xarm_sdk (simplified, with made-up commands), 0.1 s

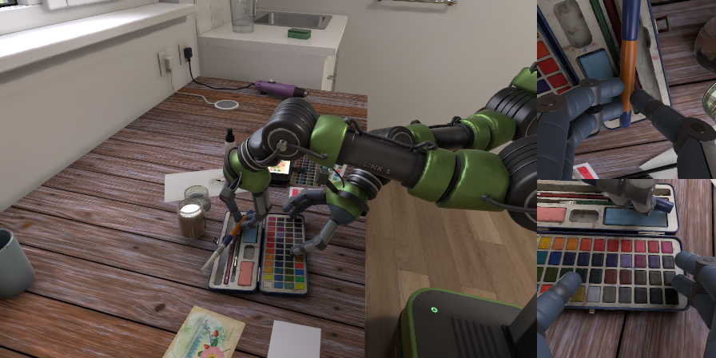R 612 164 778, 74 15 -66, 28 -96 9, 84, tips 0 -51 145, 12 51 147, -12 50 146. L 717 169 784, 8 -2 -100, 97 -22 8, 5, tips 0 12 146, 12 -11 144, -12 -9 144. Camera 559 634 1220, 19 -80 -57, -97 -25 3
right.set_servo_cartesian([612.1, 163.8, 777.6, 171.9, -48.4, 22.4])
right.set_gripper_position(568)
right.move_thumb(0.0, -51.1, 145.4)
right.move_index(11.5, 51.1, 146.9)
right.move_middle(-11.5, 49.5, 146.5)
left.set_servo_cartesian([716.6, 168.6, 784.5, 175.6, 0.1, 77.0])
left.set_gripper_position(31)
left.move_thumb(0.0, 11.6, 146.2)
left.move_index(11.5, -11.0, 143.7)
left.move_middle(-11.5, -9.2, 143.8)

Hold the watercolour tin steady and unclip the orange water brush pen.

right.set_servo_cartesian([611.7, 162.2, 772.5, 172.4, -47.2, 22.1])
right.set_gripper_position(821)
right.move_thumb(0.0, -74.1, 141.4)
right.move_index(11.5, 50.8, 146.9)
right.move_middle(-11.5, 79.5, 140.5)
left.set_servo_cartesian([718.5, 169.3, 808.3, 175.6, 0.1, 76.5])
left.set_gripper_position(0)
left.move_thumb(0.0, 2.5, 142.8)
left.move_index(11.5, -3.6, 140.6)
left.move_middle(-11.5, -4.5, 141.9)
